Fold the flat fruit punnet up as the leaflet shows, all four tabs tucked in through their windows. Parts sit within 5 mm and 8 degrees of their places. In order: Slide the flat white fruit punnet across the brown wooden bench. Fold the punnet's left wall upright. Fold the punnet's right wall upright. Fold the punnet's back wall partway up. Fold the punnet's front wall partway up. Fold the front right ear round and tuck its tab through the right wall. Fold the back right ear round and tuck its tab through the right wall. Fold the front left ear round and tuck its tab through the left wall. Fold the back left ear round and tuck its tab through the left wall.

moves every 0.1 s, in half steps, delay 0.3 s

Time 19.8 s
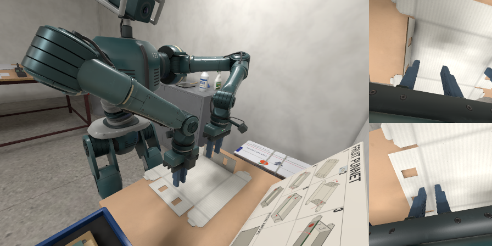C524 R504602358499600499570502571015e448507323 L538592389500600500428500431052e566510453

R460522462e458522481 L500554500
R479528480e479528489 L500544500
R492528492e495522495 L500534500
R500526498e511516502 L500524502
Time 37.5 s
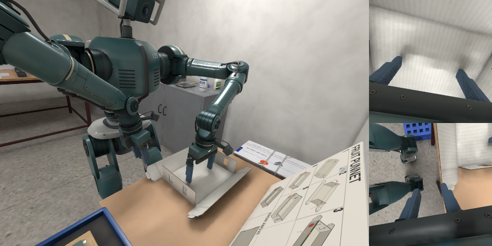C524 R471596380519597517578496437041e432497319 L526606377500600500428500431109e561518437

R493522496509494496500e466528494
R498508499e485510497
hold
hold
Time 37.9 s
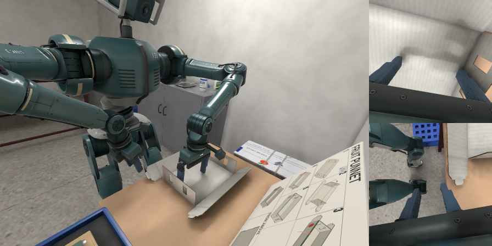C524 R467603378522593530582500442041e414511313 L520606372500600500428500431109e556520429

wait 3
R499498502
hold
hold
L500500500
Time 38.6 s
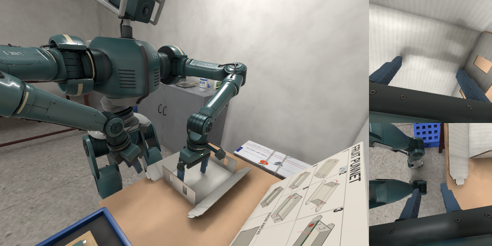C524 R466603378522593530582500442041e413511313 L520606372500600500428500431109e556520430

hold
L502508500
L503522495500498500500
R509502504504502499500 L501530494
R523502511511508493500e489528496 L501526496
R536504506514512490505e474548496 L500530498
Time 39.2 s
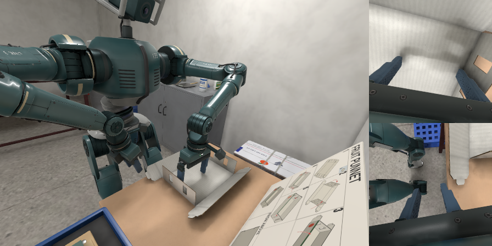C524 R466603378522593530582500442041e413511313 L520607372500600500428500431109e556521429

R538502487514516490500e463544499 L498530499
R538498477512520489506e457536500 L496530499
R544496469511524487500e456536504 L491530498
R542496478512526489508e466538504
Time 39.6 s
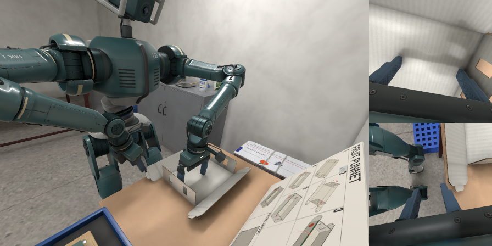C524 R471603380528589535578501438044e409518313 L520608371501600500428501430110e556521429

R547490481510532489500e480532503
R551492488509536487500e497532503
R553494491507538488500e502538501
R549502488506538490493e510546506
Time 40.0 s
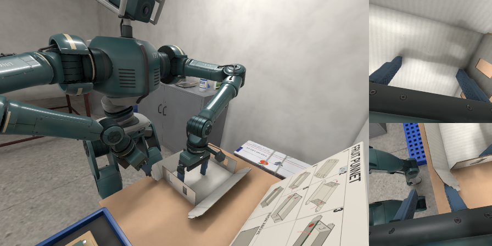C524 R479602375541584536566500425058e402525313 L520608371501600500428501430110e556521429

R545508483503538495500e511546504
R540510478501530498500e515536505
R532512478
R524512478
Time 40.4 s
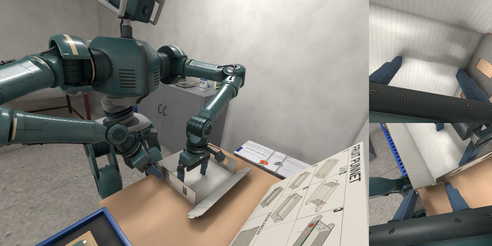C524 R489602374555579527544500410051e404534314 L520608371501600500428501430110e556521429

R520506479
R514504482
hold
hold
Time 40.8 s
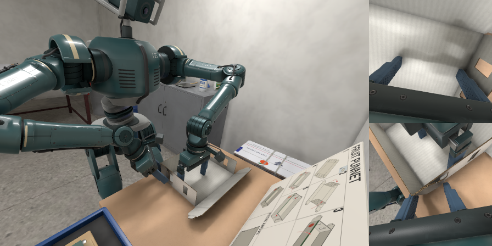C524 R495603371558578522535500406051e406536314 L520608371501600500428501430110e556521428

R515504503
R521504511
R529502518
R529502520
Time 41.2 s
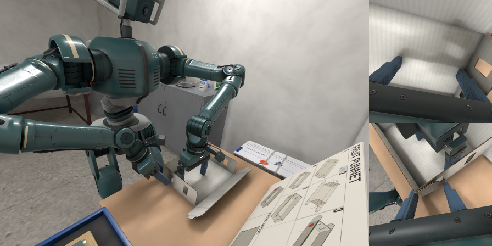C524 R495603370558578522535501406052e407536314 L520608371501600500428501430110e556521428

R529500520
R527500520501496498500
R522500515503482497495
R514500507503466497492e521458493
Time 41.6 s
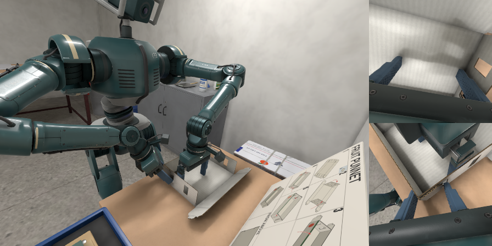C524 R498604372557580521534500406053e411538314 L520608371501600500428501430110e556521429

R502500501501458496494
R498500500501454496490
R496500501503456497500 L490530500
R496500501503462497496
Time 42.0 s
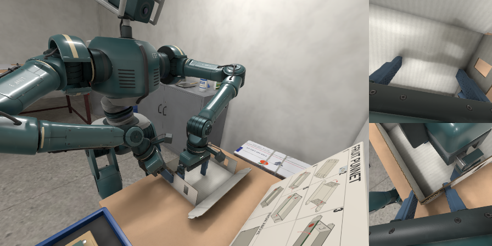C524 R499604373553580528546500411050e415531313 L520608371501600500428501431110e556521429

R497500503501476498500
hold
R499502504502494500500
hold
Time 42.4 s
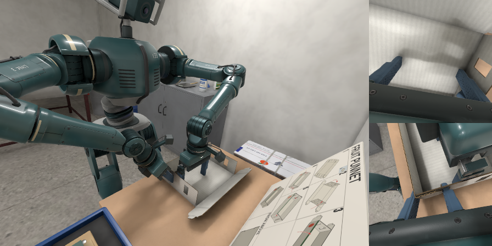C524 R498603372546579540565500424045e418523313 L520608371501600500428501431110e556521429

hold
hold
R499502502502492500490e498508500
R497500503502488500490e494508499
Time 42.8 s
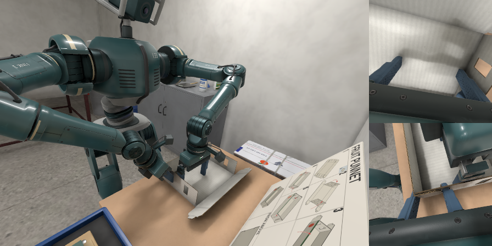C524 R497603372545579542568500427044e418521313 L520608371501600500428501431110e556521429

R499500502502488500490
R499500502502490501490
R500500502502492501490
R500500502502492501490
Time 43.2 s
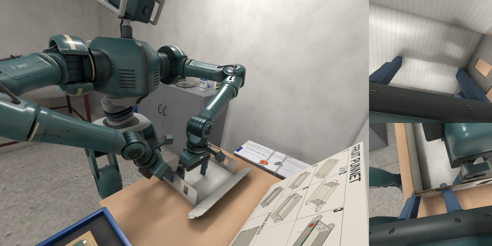C524 R497603371544579543571499430042e418522313 L520608371501600500428501430110e555521428

hold
hold
R501500504502494500510
R501500504502494500505
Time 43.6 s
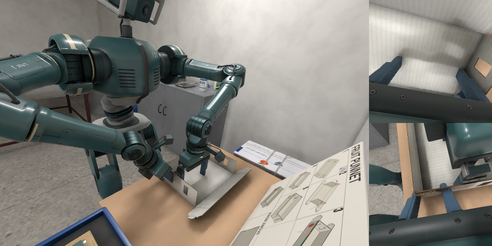C524 R497603371543579544572499431041e418522313 L520608371501600500429501430110e555521428

hold
hold
R502500500
R497496495502500500500
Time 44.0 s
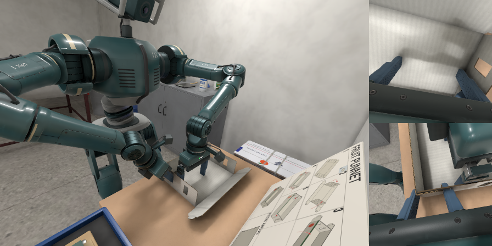C524 R497603372542579544573499432046e418522313 L520608371501600500429501430110e555521428

R490492486502502500500
R475488473500504500500
R464486461500508502494
R477470454499508504500
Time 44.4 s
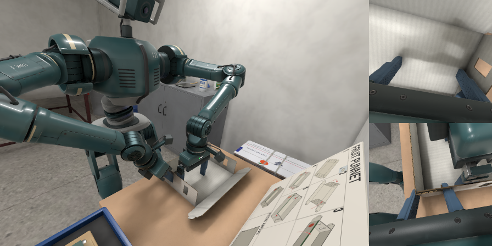C524 R496603371542579545573500432046e416522313 L520608371501600500429501430110e555521428

R499454451496508507500
R526446436494506508500 L494530501
R543448422494506510500 L496530499
R554456415494506510500 L498530499
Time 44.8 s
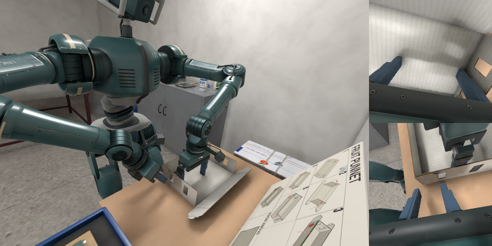C524 R491599365543579543570500429040e407520313 L520608371501600500429501430110e555521428

R562466415492508510500e548476501 L499530496
R568480414492508508500e560484502 L501530496
R571488411494506508500e563490504 L502530493
R572504413494506508500e571506506 L504530493
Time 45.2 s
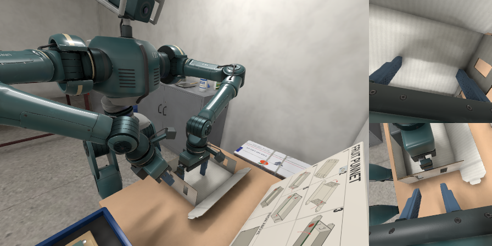C524 R500587348540584536566501425040e411514313 L520608371501600500429501430110e555521428

R572520415494508510500e574518509 L506530490
R564550425492508510500e575528513
R553572438492508508500e572534516
R534584461492508508500
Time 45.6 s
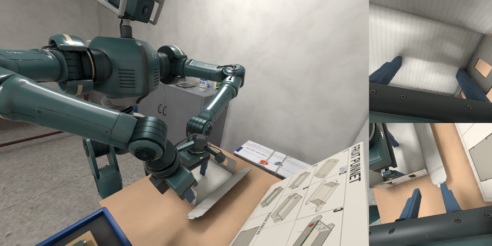C524 R513585333537588531563501423040e421513313 L520608371500600500429501430110e555522428

R516580482493506506500
R512554505500498498500
R512526524506490490505
R504506534509486487500
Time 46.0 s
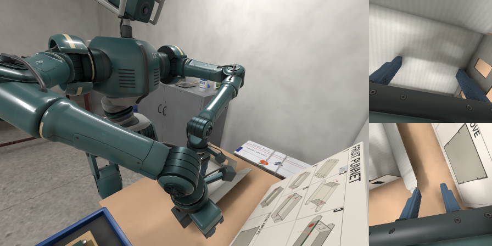C524 R524598320532592524558501419040e437522317 L520608370500600501429501430110e555522428

R488502536509482487510
R480508544512478489500
R482500537514476488508
R485498541514470490500
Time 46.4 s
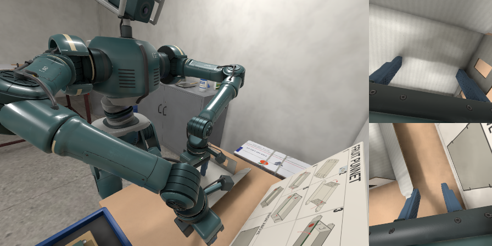C524 R524602325536589529564499423049e434526316 L520608370500600501429501430110e555522428

R490494545512466491500
R496496550511464493500
R498500550511462493493
R494508543507462496500
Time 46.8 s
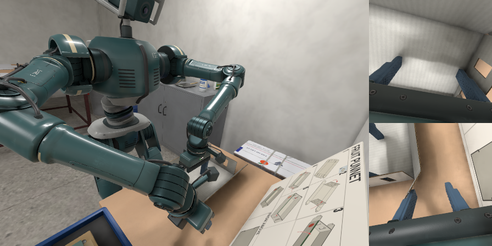C524 R521602333536583542575500434058e431529315 L520608370500600501429501430110e555522428

R488514546504464499500
R486520546502474501500
R482516529
R482512519
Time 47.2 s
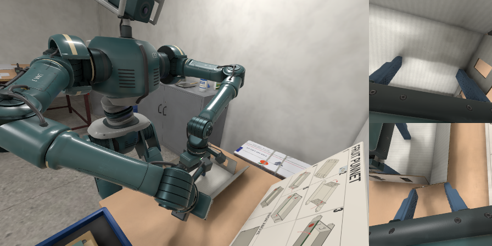C524 R519601341528579554589499455051e432532316 L520608370500600501429501430110e555522428

R483510514
R485510514
hold
hold
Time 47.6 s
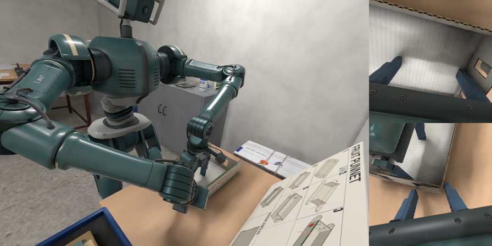C524 R516602347524579557593498464054e432534316 L520608370500600501429501430110e555522428

R500512516503494505507
R511514522
R518514531e533502511
R521512534
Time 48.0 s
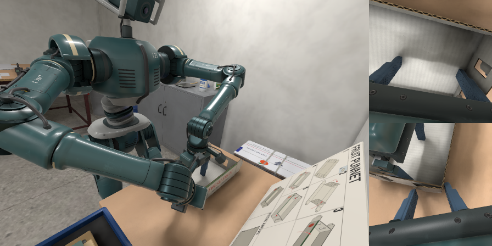C524 R516602347525579556593497463054e432534316 L520608370500600501429501430110e555522428

R518508533505496503507
R518506531504500501500
R515504527504514499500
R509502520506530499492
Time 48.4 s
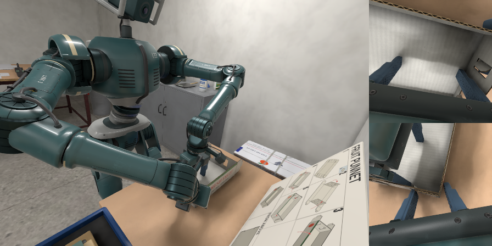C524 R518603349523580556593499464053e436533318 L520608370500600501429501430110e555522428

R503502514506540499504
R497502505504538499492
R496502499504538501495
R495502497504534501500
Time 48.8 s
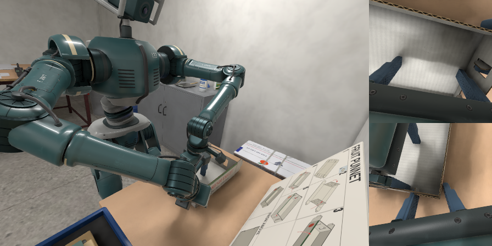C524 R519604350528580553589499455049e434532317 L520608370500600501429501430110e555522428

R496502499504522499500
hold
R498502500502504501500
hold
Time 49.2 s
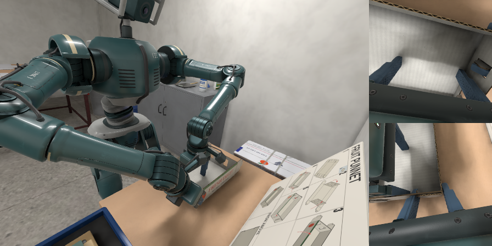C524 R519603350541579546575499434045e428530315 L520608370500600501429500430110e555522428

hold
hold
R498502499502508501490
R497500497502514501490
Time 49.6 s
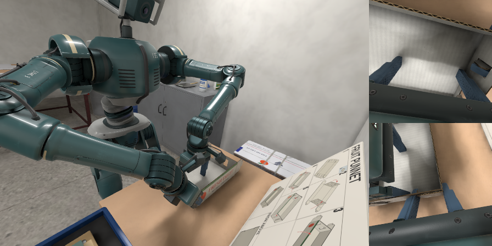C524 R519603350543579544572499431045e427529315 L520608370500600501429501430110e555522428

R497500497502512501490
hold
R498500499500508502500
hold
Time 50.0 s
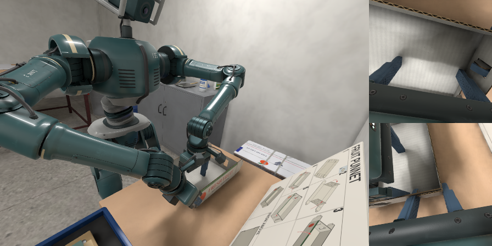C524 R518603349545579543570499428044e426529314 L520608370500600500428500431109e555522428

hold
hold
R495498495502506501510
R492498494502506501490
hold
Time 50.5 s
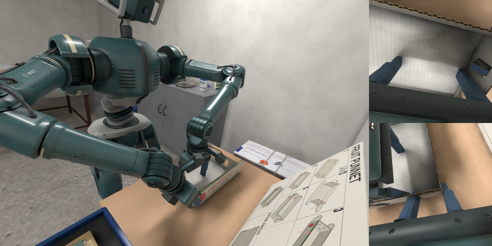C524 R518603349545579542569499427043e426528314 L520608370500600500428500431109e555522428

R500500498500502500483
R498502500500502502500
hold
hold
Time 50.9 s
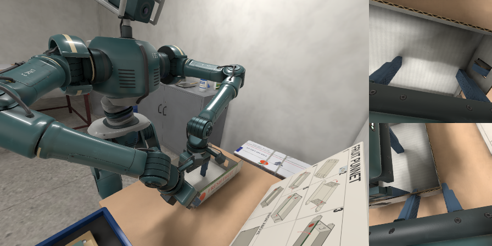C524 R518603349546578541567499426041e425528314 L520608370500600500427500431109e555522428

R498502500500504502500
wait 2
R498502500500504502510
R498502500500504502505
hold
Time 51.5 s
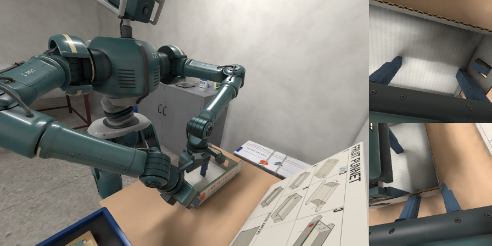C524 R518603349546579541567499426041e425528314 L520608370500600500427500431109e555522428

hold
R500500498
R497498495502500500500
R493494487502496500500 L506528499498498500495
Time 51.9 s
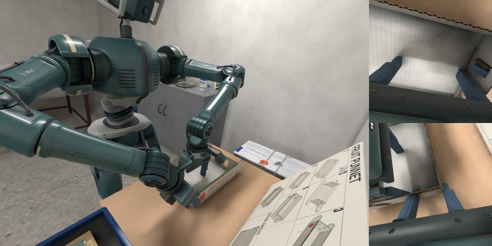C524 R517603349547579540566500425046e425527314 L520608370500600500427500431109e555522428

R477490473500494502500 L504518499
R466486461500494502500e464490494 L502506500498498500481
R472480470500496500500 L500492498
R486472485500498500500 L498478499
R495462495501504504500 L503462503500498500500
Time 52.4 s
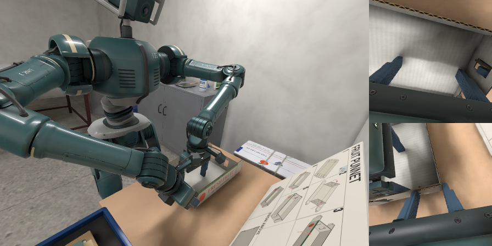C524 R515602347545579542568500427046e422527314 L520608370501600500428501431107e555522428

R495456497499512506500 L506454507498500500500
R496456499500522510500 L507446513494512501500
R497458505501528514500 L511442520490524500500
R501460512501530514500 L515442529486530501500
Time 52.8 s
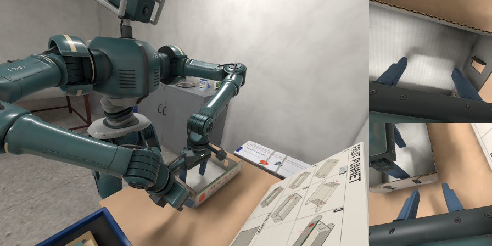C524 R511595342544579542568501426046e417522313 L520602370500600500428500430090e556518430

R505464521499532515500 L517448535484532502500
R509472529500532516500 L520454542484534502500
R514478534500530516500e543442515 L521460546484534502460
R517486537501530514500e547446517 L522466550486534501460
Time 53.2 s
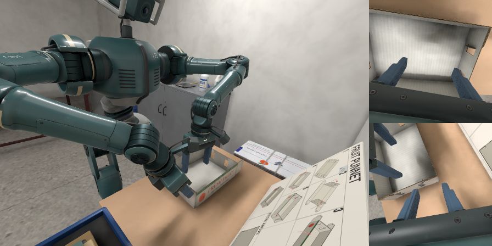C524 R511587343544583535554506416046e416514313 L522592374499600493419495441090e560512437

R519492539501532514500 L521470555485534499460
R519498539502532516500 L522476556484534500466e513494598
R521498538500532516540 L522482558484532502500
R521502538499532515540 L522486558484532502500
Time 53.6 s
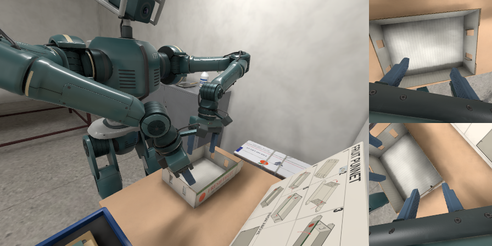C524 R514582351541588524530511405046e427501317 L527582385495598481406489467074e567508460

R522504540501530514540 L521490561484534502500
R521506538501530514533 L521494561486534501500
R521506538501532514500 L521498561486534501500
R521506538499532515500 L521504563484534500500
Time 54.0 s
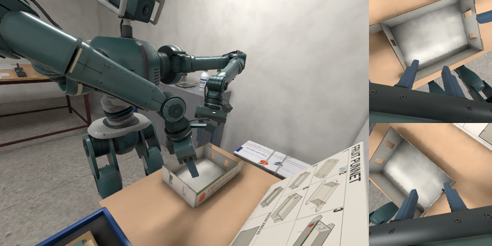C524 R518582359536592515507513401062e440494323 L532578397489595471401486491045e568510482

R521506538500530516500 L519508563484534500500
R523508538502530516500 L517514562484534500500
R523510538501530514500 L516520560484534500500
R523510538501532514500 L514528558485534499500
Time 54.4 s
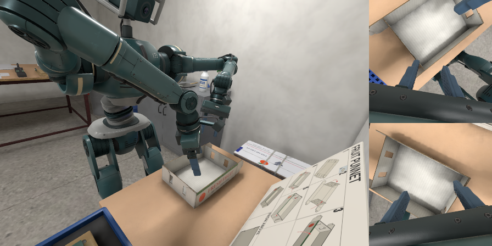C524 R522583366529595509486514402090e449491329 L535578408482592465402486514045e564514499

R523510538499530515500e550502548 L513536556485534499500
R523510536499530515500e548506548 L510544549486534501500
R522512534501530514500e546512547 L505552540484534502500
R525514535502532516500e543520543 L502560526484534500500
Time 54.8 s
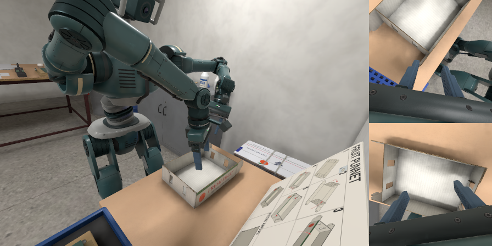C524 R526585374520598504463511408090e461491338 L539582421472588461409489539045e555520517

R524514533502530516500 L499562515484534500500
R522512532501530514500 L495558505485534499500
R518512524501528512500e530530530 L493548498485532499500
R512508514500518508500e516522517 L495528495489520498500
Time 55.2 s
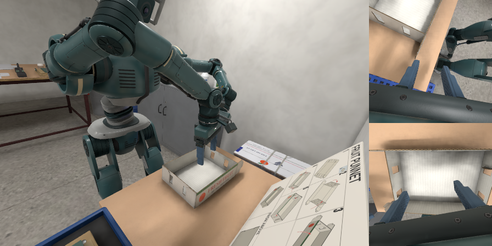C524 R532587382508600501440505420090e472495349 L540594430460582459423494563045e551522521

Re505512503 L500510498496508499500
hold
hold
hold
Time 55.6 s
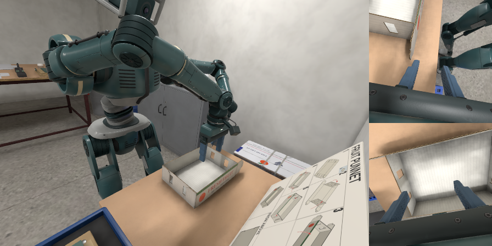C524 R535589386500600501428500431090e476499354 L539602430453578460435500576045e554524517

hold
R500526500500502500500e504528493
R500552502e508548492
R500570502500502500500e511558495
R502568500500502500510e509560496
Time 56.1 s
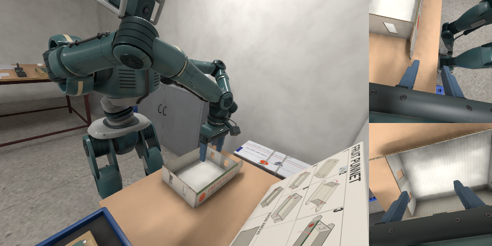C524 R535590386500600500428501430090e477501353 L539602430453579460436500577045e554523517

R500560500e508554498
R500548500500500500514e503546497
R500536500e502532500
R500528500e502524501 L497500497500498500505
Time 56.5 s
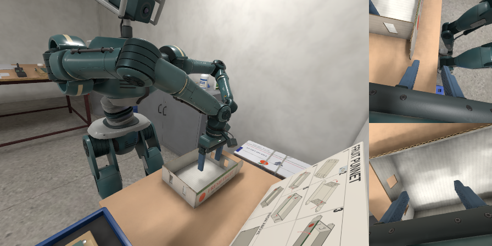C524 R535603386500600501427500432100e478513352 L539602430453579460436500577045e554523517

R500522500e500522498 L484500485500492500500
R500526500e502526500 L473498472500482500513
R500528502500500500500e500524500 L480494460500472502500
R501528504e500518502 L497490453500466502500
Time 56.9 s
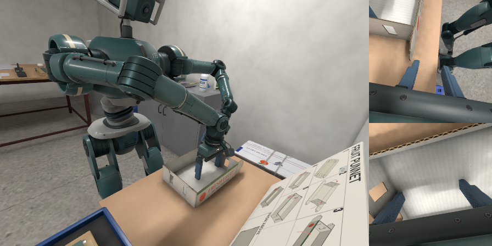C524 R535609386500600500427500432110e479518352 L538602429454579460435500576049e555524517

R499528506 L506492449500464500500
R500528508 L506496447500464500492
L511504452499462502500
L519510458499466502500
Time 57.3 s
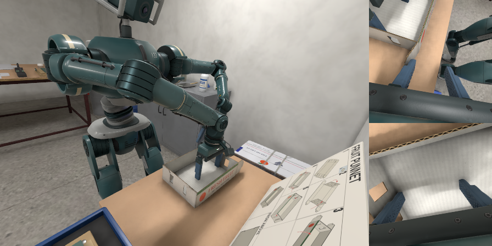C524 R535609386500600500427500432110e478519351 L535601422461579453423500564058e556524515

L520512464499478502500
L522512470e517498467
L516508482500498500500
hold
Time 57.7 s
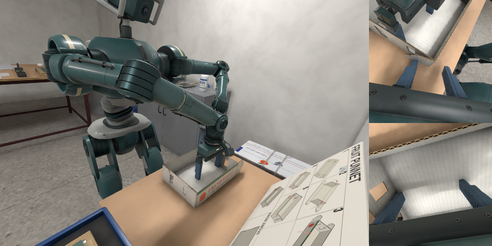C524 R535609387500600500427500432110e479519351 L537601413474579444409500542050e559524510

hold
L499502488
L491502481
L486502475498498500500
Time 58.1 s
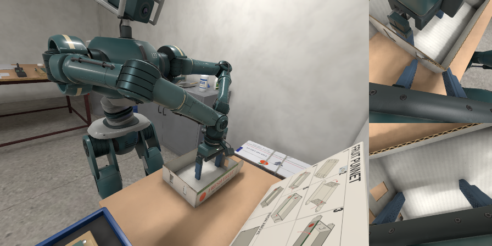C524 R535609387500600500427500432110e479519351 L539603409476579443408500538051e561524506

L481502472
R500528510 L483500473
L482500476499504502500
L492502483499516502500
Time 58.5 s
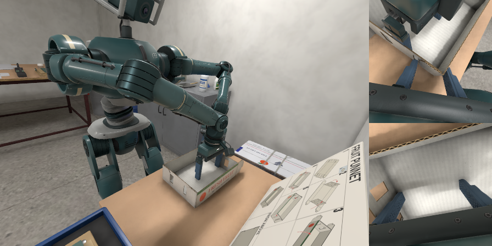C524 R535609386500600500427500431110e478519351 L537603407477579443407500538052e563524503

L502502491499530502490e505502486
L508502498496538501500
L511502502496542501500
L511504504498540500500
